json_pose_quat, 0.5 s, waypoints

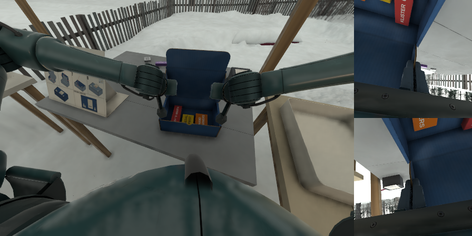R 501 -117 162, 75 -3 -66, 5 100 1, 2. L 504 109 160, 75 1 -66, -1 100 0, 2. Base. Head 7 49. Camera 107 10 453, 65 8 -75, 13 -99 0
{"right": {"position": [0.501, -0.117, 0.162], "rotation": [0.414, 0.022, 0.910, -0.007], "gripper": 0.002}, "left": {"position": [0.504, 0.109, 0.160], "rotation": [0.410, -0.006, 0.912, 0.002], "gripper": 0.002}, "base": [0.000, 0.000, 0.000], "head": [0.127, 0.854]}

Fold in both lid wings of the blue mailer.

{"right": {"position": [0.478, -0.116, 0.133], "rotation": [0.556, 0.023, 0.831, -0.004], "gripper": 0.000}, "left": {"position": [0.478, 0.108, 0.132], "rotation": [0.557, -0.015, 0.830, -0.007], "gripper": 0.000}, "head": [0.129, 0.854]}
